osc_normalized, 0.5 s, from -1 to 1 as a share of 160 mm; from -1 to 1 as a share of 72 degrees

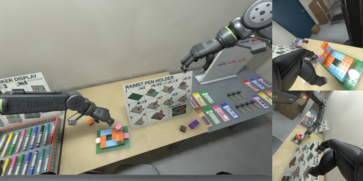R 448 -218 422, 0 0 -100, 6 100 0, 51, tips 13 8 105, 20 71 105, 6 71 105, -8 34 55, -18 33 50. L 353 168 139, 1 6 -100, 13 99 6, 52, tips 12 -7 105, 20 -71 105, 5 -71 105, -8 -34 56, -18 -33 49. Base. Head 0 52. Camera 129 0 700, 62 0 -79, 0 -100 0

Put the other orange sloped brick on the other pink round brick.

[0.000, 0.002, 0.000, 0.000, 0.000, 0.000, -0.28, 0.000, 0.000, 0.000, 0.000, 0.000, 0.000, 0.000, 0.000, 0.000, 0.000, 0.000, 0.000, 0.000, 0.000, 0.000, 0.094, 0.220, -0.111, -0.012, -0.004, 0.496, -0.29, 0.000, 0.000, 0.000, 0.000, 0.000, 0.000, 0.000, 0.000, 0.000, 0.000, 0.000, 0.000, 0.000, 0.000, 0.000, 0.000, 0.000, 0.000, 0.000, 0.000]
